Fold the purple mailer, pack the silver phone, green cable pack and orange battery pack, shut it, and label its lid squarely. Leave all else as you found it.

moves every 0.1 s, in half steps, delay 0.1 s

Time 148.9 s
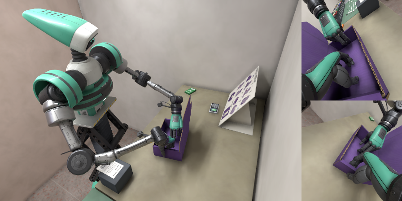C533 R501689407499599488534511593011t515533625i523559624m506560624r490542552l478541552e420640360 L517693440500600499519501598041t517481624i523426625m506426625r490460566l479461560e474638529

R497536493 Lt499500500
Lt499500500
hold
R496534492 Li500499500
Lt498499500i501499501
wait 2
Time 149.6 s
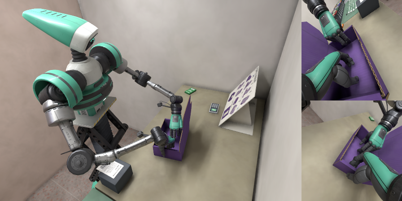C533 R501689407499599488534511593011t515533625i523559624m506560624r490542552l478541552e420640360 L517693440500600499519500598040t516481624i523426625m506426625r490460566l479461560e474638529

hold
Lt497499501
hold
hold
Lt497499500i500499500
hold
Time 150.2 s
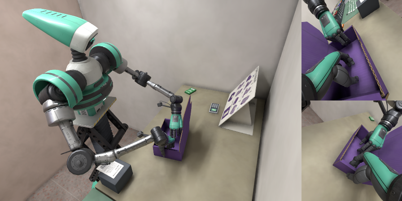C533 R501689407499599488534511593011t515533625i523559624m506560624r490542552l478541552e420640360 L517693440500600499518501598040t516481625i524426626m506425625r490460566l479461560e474638529

hold
R496518492506502506500i500501500m500501500 Lt496499500
R496504492508502505500t500507498l501500501 Li500499501
R497498491515502503500t500506499i500501501m500501501r500499505l501500502
R498494492517502499500t501505499i500501501m500501501r500499505l501499502 Lt496499499
R498494492519502496500t501504499r500498504 Li500497500
